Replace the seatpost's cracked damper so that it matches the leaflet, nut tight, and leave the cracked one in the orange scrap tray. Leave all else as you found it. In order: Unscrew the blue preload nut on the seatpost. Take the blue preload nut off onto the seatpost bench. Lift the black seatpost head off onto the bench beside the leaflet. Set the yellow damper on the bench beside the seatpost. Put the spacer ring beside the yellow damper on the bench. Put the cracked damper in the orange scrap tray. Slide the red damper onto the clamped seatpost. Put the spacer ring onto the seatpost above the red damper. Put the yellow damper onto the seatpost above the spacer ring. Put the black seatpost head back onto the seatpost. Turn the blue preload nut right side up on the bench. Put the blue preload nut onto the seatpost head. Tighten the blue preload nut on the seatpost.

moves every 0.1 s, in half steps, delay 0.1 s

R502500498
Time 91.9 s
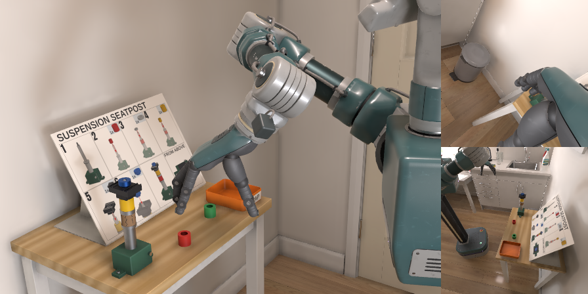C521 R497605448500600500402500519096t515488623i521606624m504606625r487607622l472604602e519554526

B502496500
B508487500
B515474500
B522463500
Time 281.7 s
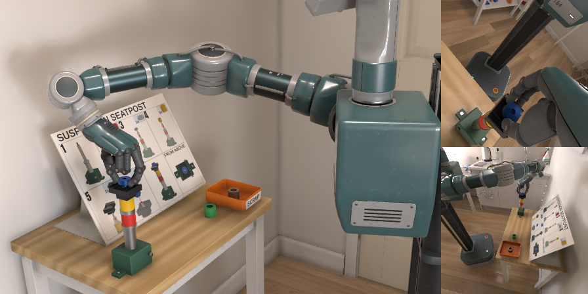C521 R446625524500600500597500475021t516530623i523566625m506567625r490540563l479539557e495574557

R502500498500542502500l501501498
R502500498500572502500r500500497l500500498e524498549
R502500498500596502500t502511497i499494499l500500498
R500500498500606502500r500501497l500500498e550492580
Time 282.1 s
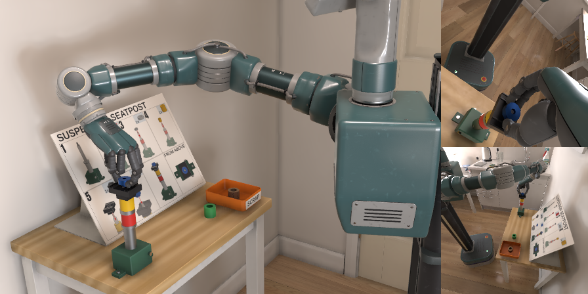C521 R446625524500600500580500440021t514530623i523565625m506566625r490540560l479540554e498574563

R500502498498608502500
R500502498498610502500l500501498e568482579
R500502498500610502500r499501499
R498502498500610502500e572460553
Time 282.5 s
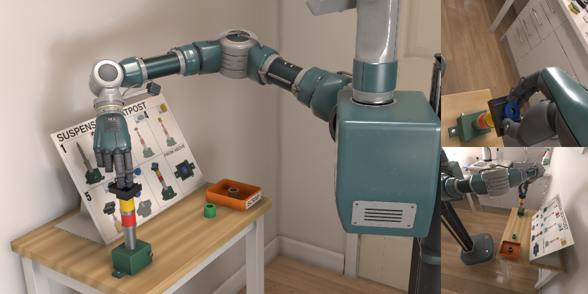C521 R446624524500600501512501401021t515530623i524566625m506566625r490541557l479541552e510571581

R498500500500608502500
R498500500498602504500r500501499l500501499e555432513
R498500498500592504500
R498498498500582502500e528398457
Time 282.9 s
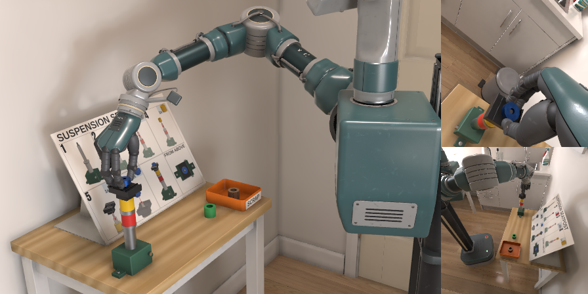C521 R446625524501600500440500420020t516530623i524566625m506565624r490542556l478542551e524559588

R498496498500568502500
R498496498502556502500e509412428
R498496500502550502500
R498496500502552502500
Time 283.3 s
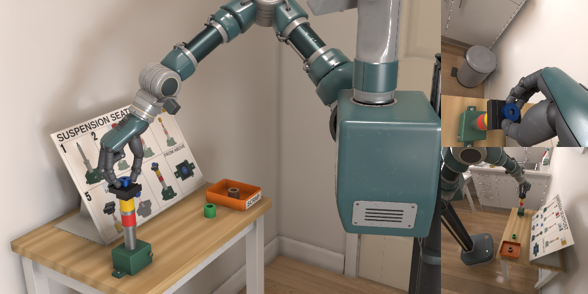C521 R447625524501600500410501456021t516529624i524565625m506564624r490542556l478542551e528539577

R498496500500558502500
R496496498502562502500e488482465
R496496498502566500500m500498499r500501500e481496475
R496496498502578500500e467516486
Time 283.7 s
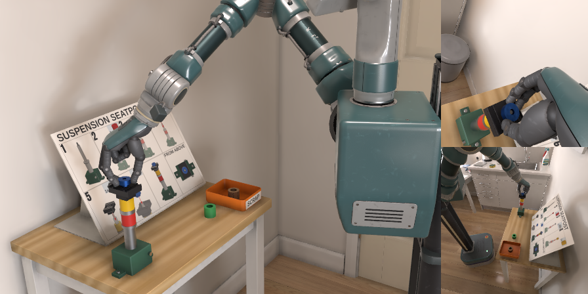C521 R447625524501600499400501497021t515529624i524565625m506564624r490542556l478542551e527533569

R496496500502596502500e448534490
R494496500502606502500e433552485
R494496500502610502500e425562477
R496496500502612500500t503514497i500496499m500498500
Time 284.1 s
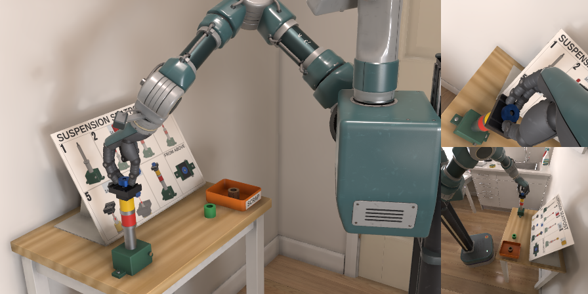C521 R446625524500600498428501570021t513528624i523564625m506564624r490543556l478542551e514542565

R498496500502612500500i500497499
R498496498502612500500t504515496m500499500e443536437
R498498500502610500500t505515496e444552451
R498498500502610500500m500497499
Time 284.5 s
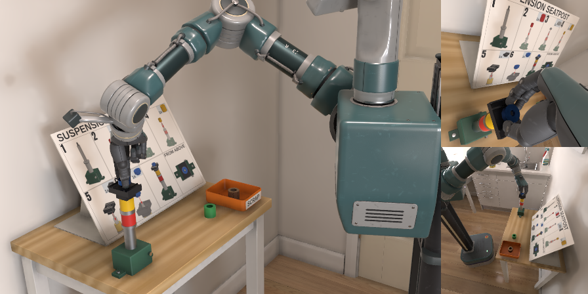C521 R446625524500600499491501600021t512529624i524564625m506565625r490543556l478542551e505547555

R500498500502610500500t506513496e462536450
R500498500500590500500t503506499i500499500m500498500
R500498500500558500500t500499500i500499500m500499500
R502498500500530498500t500498500i500501500m500500499
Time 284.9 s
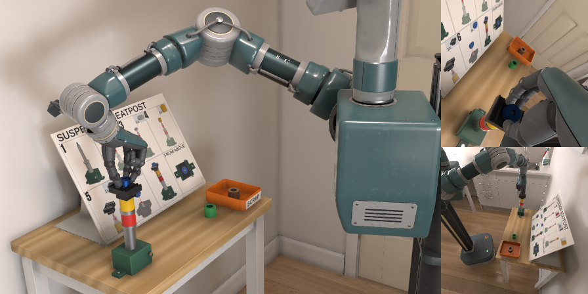C521 R446625524499600500557501582021t513529624i524564625m506566625r490543556l478542551e498555547

R502498498t500498500i500502500m500501500
Rt500498500i500503500m500502500
R502498496500500500500t500497500i500504500m500504500
hold
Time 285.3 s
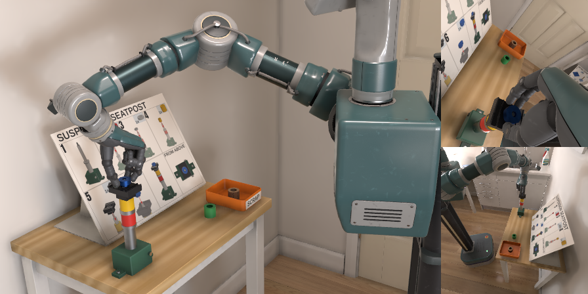C521 R446625524500600500564500577027t512525624i524566625m506568625r490543556l478542551e497556546

Rt501498500i500503500r500499502l500498503
R502498496500496500500t502499500i500502500r500498506
R502498498500484500500t502499500i500502500m500501500r500499505l501498506
R502498498500462500500t502499500r500499503l501500504e510484502
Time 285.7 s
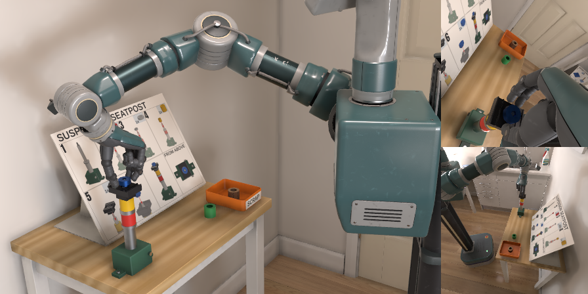C521 R446625524500600500562500578032t513523624i524570625m506570625r490541560l478540553e497556546

R502498498500430500500r500500502l501500502
R502498496502404498500r500500502l500500502
R502498498502392498500r500500502e534468544
R502500498500390500500r500500502l500500502
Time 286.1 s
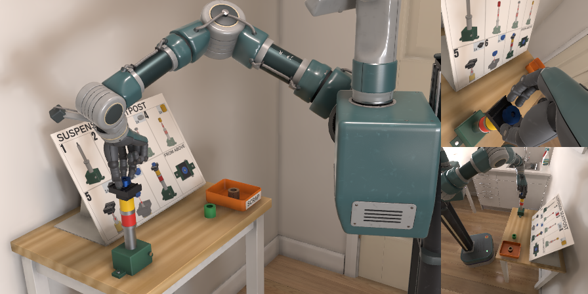C521 R446625524500600500511500599034t515522624i524571625m506571625r490541563l479540557e501551550

R502500498500392500500r500500502
R502500498500392498500e547490574
R502500496500392498500r500499501l500499501
R502500496500392500500r500499501e554514587
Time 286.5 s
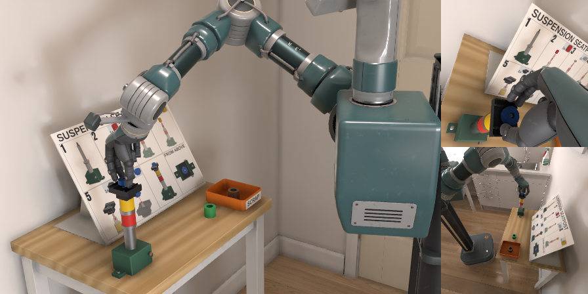C521 R446625524501600500436501577034t515522624i524571625m506571625r490541565l478540559e510547564

R502500498500392500500
R502500498500394500500e554536583
R502502498500402500500
R502502500500412500500l501500500
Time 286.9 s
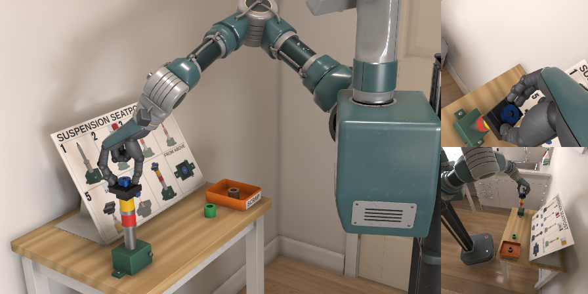C521 R446625524501600500400500508034t515522624i524571625m506571625r490540566l478539560e521551582

R500500500500418500500
R498500500498420500500
R500500498498422500500
R500502498500422500500
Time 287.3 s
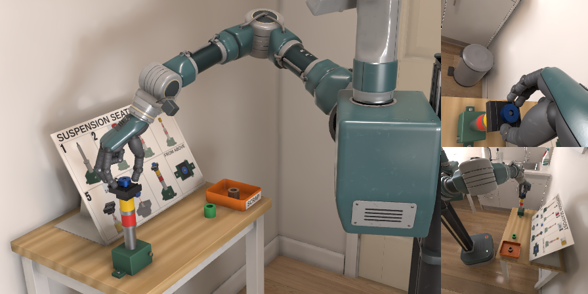C521 R446625524500600500414500450034t515522624i524571625m506571625r490540566l479539560e526561591

R502502498502422500500
R502502498502418498500
R502502498502408498500m500500501
R502502496500400498500e442542463
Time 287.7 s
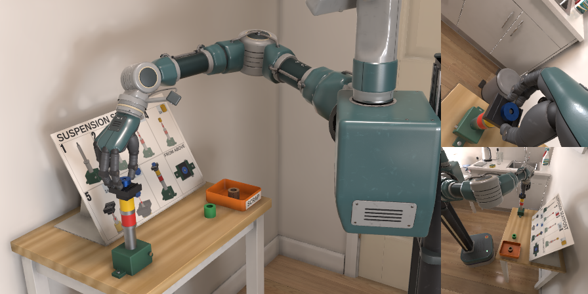C521 R446625524501600501457501410034t515522624i524571625m506571625r490540566l479539560e523573593

R502500496500394500500
R504500494500390500500i501501501e427522433
R508502494502388498500i501503501
R504502498502390498500e428506409
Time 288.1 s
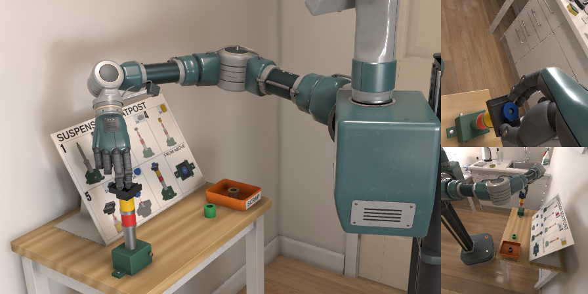C521 R446624524500600499532500405033t515522624i524571625m506571626r490540566l479539560e509580583

R502500498502390498500
R502500498504394500500t500502500i500499500m500499500e448492410
R502500498504414500500t500503500m500498500e463472424
R502498500504438500500t500509499i500495499m500496499r500500498l500500498e481452441
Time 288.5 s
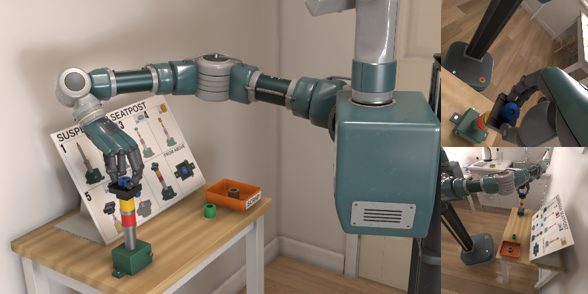C521 R446625524500600498589499455032t515523624i523570625m506570625r490540566l479539560e497580565

R502498500504466500500t501513498i499493499m500493498r500500497l501500497
Rt499498500i501500500m500501500r500500501l500500501
R502500500t499495501i501502501m500503501r500500502l500500501
Rt499499500i500501500m500500501
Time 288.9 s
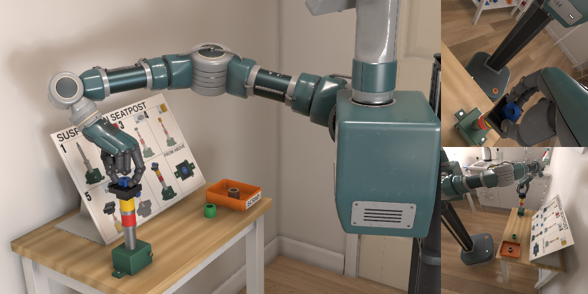C521 R446625524500600500597500475025t515527624i524568625m506567625r490540565l479539559e495574557

Rt500508499i499496499m500496499r500501499l500501499
Rt501514497i499494499m500493498r500500497l500500497
Rt501513497i499494499m500493498l501500497
R502500498500506502500i500494499m500493498r500500497l501501497
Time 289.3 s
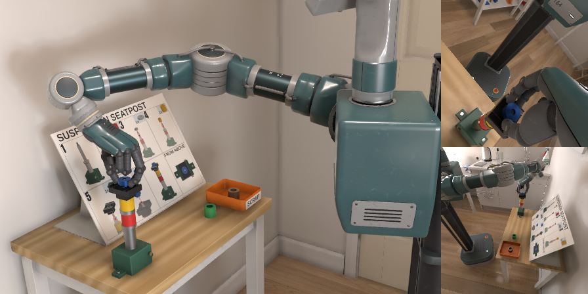C521 R446625524500600500597500475022t515530624i523566625m506567625r490540564l479539557e495574557

R502500498500526502500r500500497l501501498
R502500498500550500500m500493498r500500497l500500498e513502529
R500502498500578500500t501512497r500500497l500500498
R500502498500598502500t502512497r500500497l500500498e543494574
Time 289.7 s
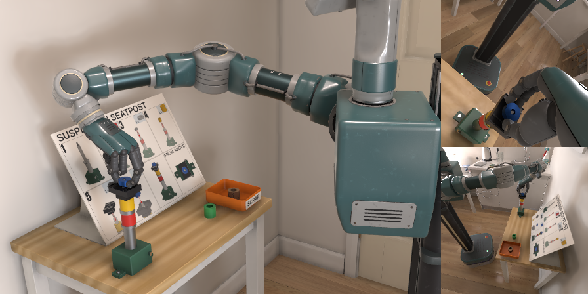C521 R446625524500600501582500443021t514530624i524565625m507566625r491540560l479540554e498574564

R500502498500608502500
R500502498500610502500r499501498l500501498e566486585
R500502498498610504500
R500500498498610504500t502511497i498493498e577470570
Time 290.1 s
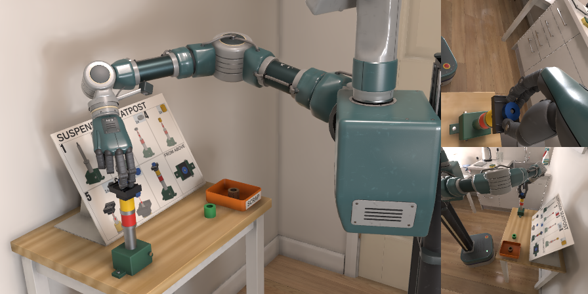C521 R446625524501600501527501404021t514530624i525567625m507566625r490540558l479541552e507572578

R500500500500610502500t503511497r500501499l500501499
R498500500500608502500e565440529
R494498500500598504500t506511497r500502499
R490498502500590506500e541410480
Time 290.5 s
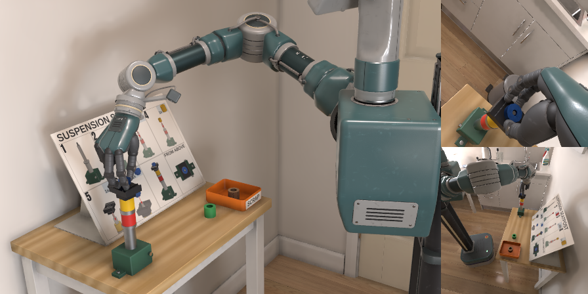C521 R448625524502600500452501412022t512530624i528567625m506567626r490541556l478542551e522563588

R486496505502580506500i494493498m500491497e528396453
R483494511502568506500t499510497i495496499e519396435
R479492515502560506500e511410428
R479492517502558504500e507436442
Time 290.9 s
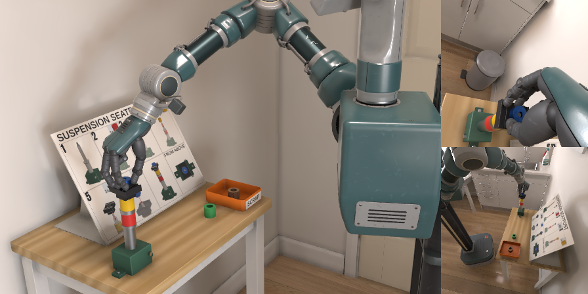C521 R449626521502600499415501447016t509533623i527559624m507568625r490543556l478542551e527544581

R479492519502560504500e500458456
R479490521502566502500e496466456
R477490523502574502500e490474455
R491496514504574502500t496511496m499491497e481492469
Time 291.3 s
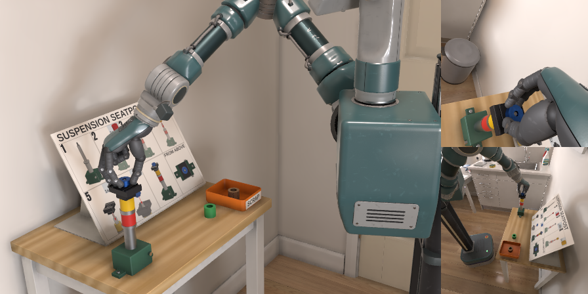C521 R447625522501600498401501485017t518531624i524560624m507567625r490543556l478542551e528534571

R495496512504586502500t491512496i499497499m499495499e465516484
R498496510504602500500e447538488
R497496512504610500500e433554483
R499498512504612500500t493513496i500498499m500495498e427560475
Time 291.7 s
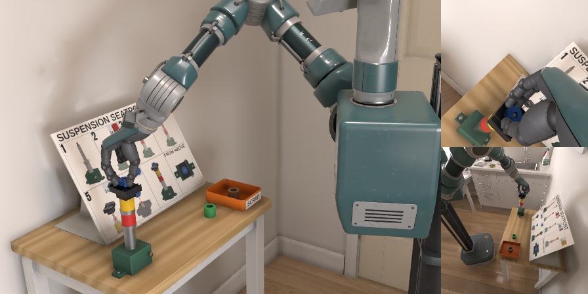C521 R446625523500600498418501557018t516530624i523559624m506566626r490543556l478542551e517540566

R504498510504612500500e432542451
R506498508502612498500e443526431
R506496506502612500500i500499500m500496499e447536439
R506498504502612498500
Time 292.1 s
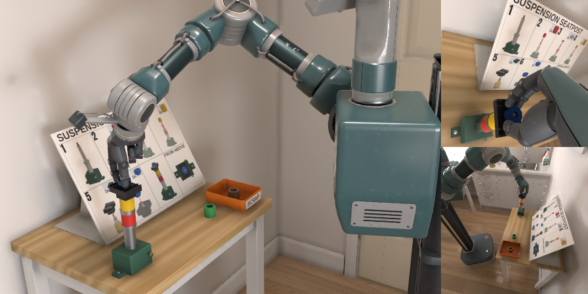C521 R445625523499600498475502597019t512529624i524560624m507566626r490543556l478542551e507546557

R508498504502610498500
R508496502502608498500t498512497i500499500m500496499e464536454
R508496500502584498500t500505499i500499500m500498500e476528467
R508496498500550498500t501500500i500501500m499500500e485520481
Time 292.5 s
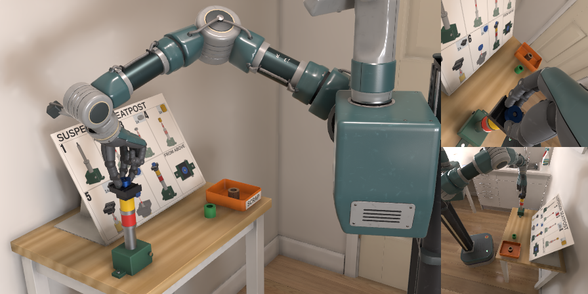C521 R445625524499600500551501586019t511529624i524560624m507567626r490543556l478542551e499554548

R508492496500524498500t501499500m500501500
R506488496t500499500i500502500
R504490496t500499500i500502500m500503500
R502494498t500496500i500504500m500505500
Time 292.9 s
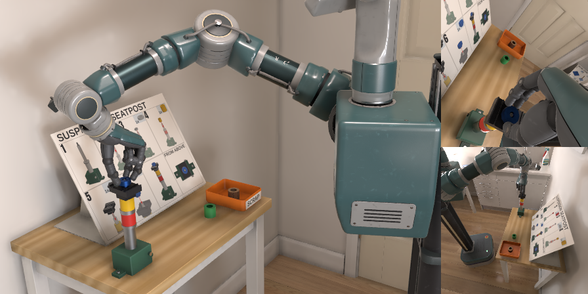C521 R446624524500600500564500577024t511526624i524562625m507568626r490543556l478542551e497556546

Rt502492499i500510500m500507499r500498503l500499501
Rt503493500i500509501m499504499r500498506l501498505
Rt503496500i499507501r500499504l500498504
Rr500500502
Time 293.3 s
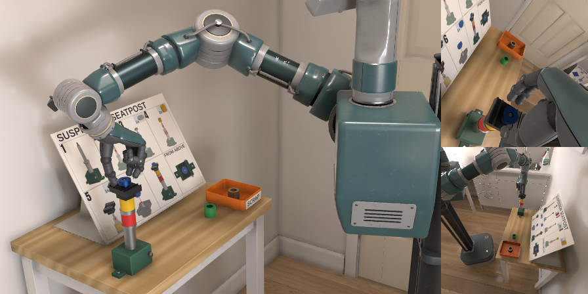C521 R446623524500600500564500577039t514519624i524572625m507575626r490541560l479540554e497555546

Rt500499501i499503501m500499499r500500502l500500502
Rt500492502i498511502m499488493
Rt500481501i495522501m499475477r500500502
Rt501474499i495526498m500472459r500500502l500500502
Rt501478497i494519496m501483462r500500502
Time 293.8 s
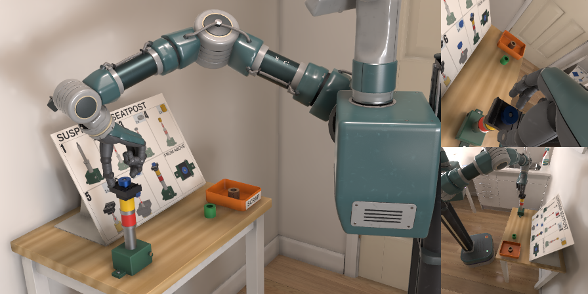C521 R446623524500600500564500577048t514510626i521586628m506560616r490541563l478540556e497555546

Ri496510497m501495479r500500502
Rm501498492r500500502l501500501
Rm500500495l501500501
hold
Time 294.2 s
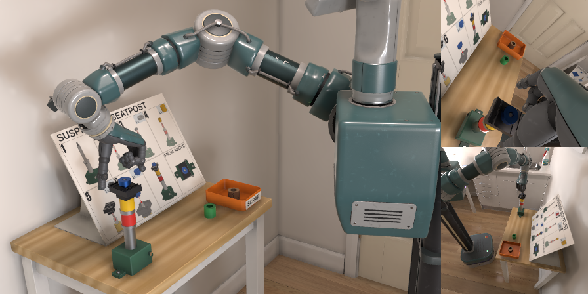C521 R446623524500600500564500577070t515489623i515605624m506543579r490541565l478540558e497555546

R502500498500494500500t500509501i500495501
R502498498500484500500t500515501i500489501
R502498496500462500500t500514499i500489501
R502498496500430500500t500511493i500488496
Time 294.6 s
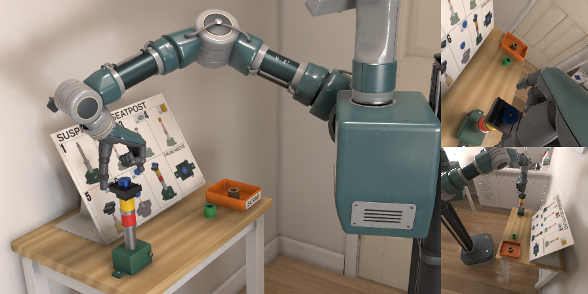C521 R446623524500600500560500580059t515497624i515599625m506543575r490541566l479539559e498555546

R502498498500406500500t500511486i500486487e527468531
R502498498502398500500t500510485i500486483
R502498498502396500500t501510489i501490488
R500500496500396498500t500505495i501491495e541480560
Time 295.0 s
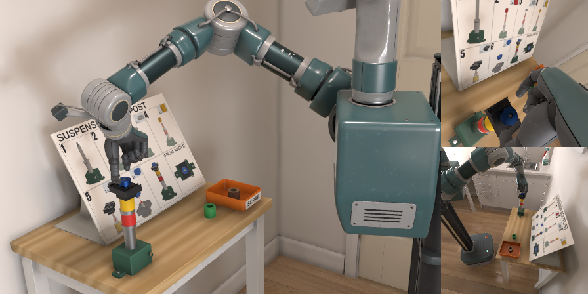C521 R446623524500600500502500600033t516513612i516580613m506543575r490541566l479539559e503549553

R502500498500398498500t500503498i500497499
R502500498500398500500t500504499i500499499
R502500498500396500500t500503499i500498499m500500499r500500499e550514584
R502500498500396500500t501500500i500498500r500499500
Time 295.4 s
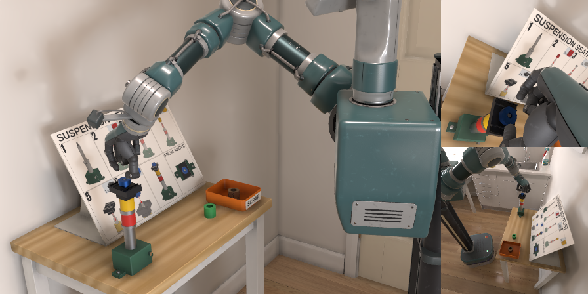C521 R446623524500600500432501573024t516519606i516573608m506543575r490541566l479539559e512547567

R502500498500398500500t500499500i500499500
R502502498500402500500t500502499i500497499m500500499r500500499e547540572
R502502498500406500500t500503500i500499500m500500501r500501500
R502500498500414500500i500497500m500501500
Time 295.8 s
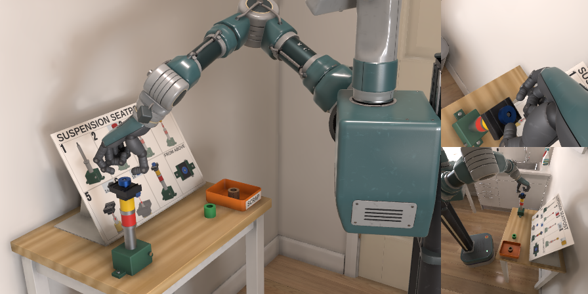C521 R446623524500600500400500507021t516521606i517571607m506543574r490540566l479539559e523553584

R500500500500422500500i500501501m500500501r500500501
R498502500500424498500
R500502498500422498500
R500500498500420498500
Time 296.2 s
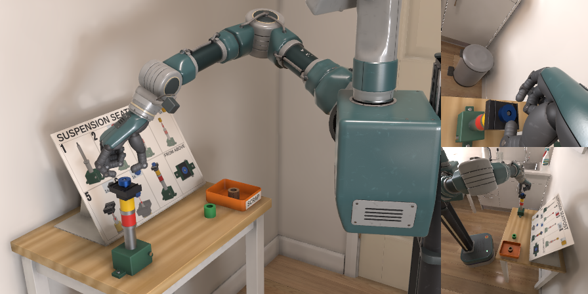C521 R446623524500600501414501449019t517523606i517570608m506543574r490540566l479540559e526562592

R502500498500414500500
R502502498500408500500
R502502496500402500500
R502500496500398498500e434532451
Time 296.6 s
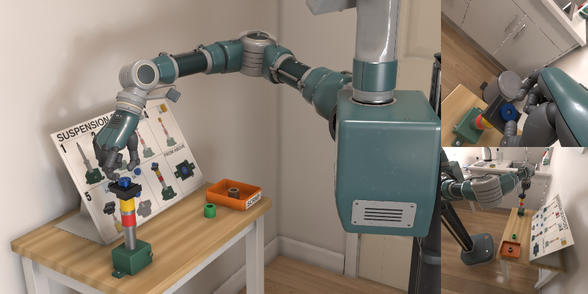C521 R446623524500600501460501408019t517523606i517571608m506543575r490540566l479540559e521575592

R502500496500396498500
R502498496500396500500e429512427
R502500496502396500500
R502498498504398500500
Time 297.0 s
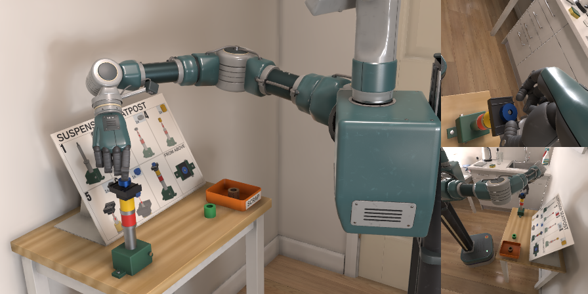C521 R446623524500600499534499406019t517523606i517571608m506543575r490540566l479540559e507580580

R502498498502418500500e451500428
R502496498502444500500
R504498500504470500500
hold
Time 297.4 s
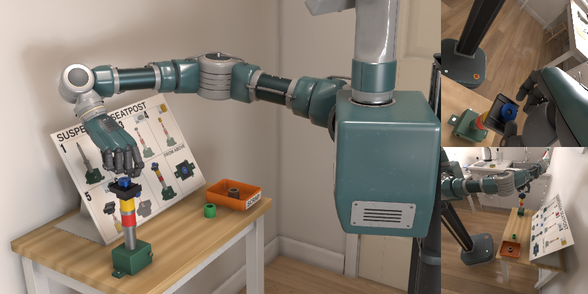C521 R446623524500600499581499441019t517523606i517571608m506543575r490540566l479540559e498580566

R500508498502498500500
R500520496
R500526494
R502524496
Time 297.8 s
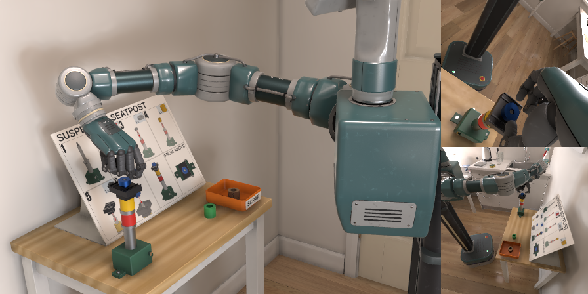C521 R446625524500600500584500446019t517523606i517571608m506543575r490540566l479540559e497581565

R502514496
hold
R502500498
hold
hold
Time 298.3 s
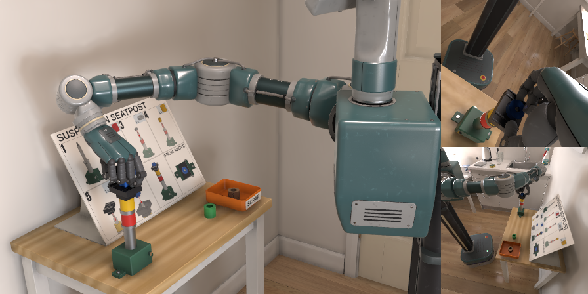C521 R446629524500600500584500446019t517523606i517571608m506543575r490540566l479540559e497583565

hold
Rt501504500i501495500
Rt501505500
Ri500495500
Ri499500499
Rt500498500i500499499
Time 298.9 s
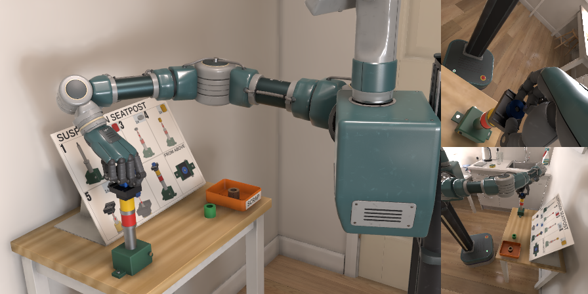C521 R446629524500600500584500446013t517527606i518567608m506543575r490540566l479540559e497583565

Rt500501499i501495498m500500498r500500498
Rt500505498i501491497m500500497r500500497l500500497
Rt501508497i502489496m500500497r500500497
Rm500500497r500500497
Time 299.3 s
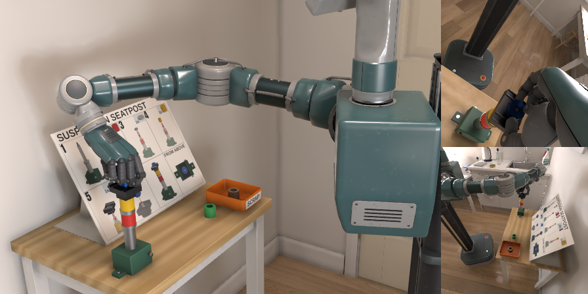C521 R446629524500600500584500446012t517528606i517566607m506543573r490540565l479540558e497583565

Rt501509497i502489496m500500497r500500497l501501498
R500498498500508500500m500500497r500500497l501501498
R500498500500526500500m500500497r500500497l501501498e507496514
R500500500500550500500m500500497r500500497l500500498
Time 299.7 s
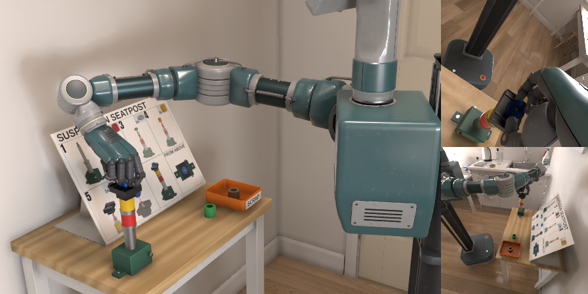C521 R446629524500600500583500444011t518528606i518565608m506543569r490540561l479540555e497583566

R500500500500580502500
R500502502500604502500m500500497r500501498l500500498e558496583
R500500502500614502500
R500500502498614502500
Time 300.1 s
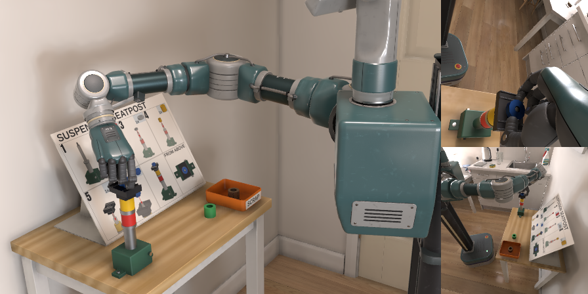C521 R446629524500600501543501410011t517529606i518565608m506544565r491541558l479540553e505582578

R500500502498612502500m500501498r499501499l500501499e573478565
R500500502498606502500e566454547
R500498500498596502500
R502498500498586502500m500501500r500501499
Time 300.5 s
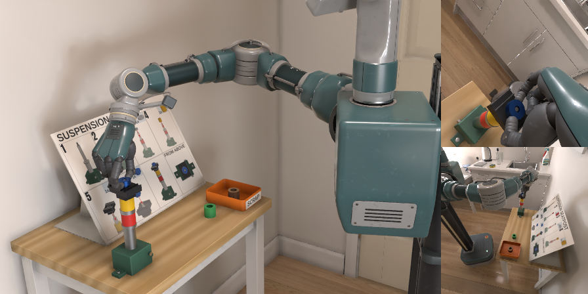C521 R446629524501600501464501407011t518529606i518565608m506544563r490542557l478541551e519576591

R502498500500580502500e528440501
R502498500500576502500
R502498498500574502500
R502498498500576500500e493484488
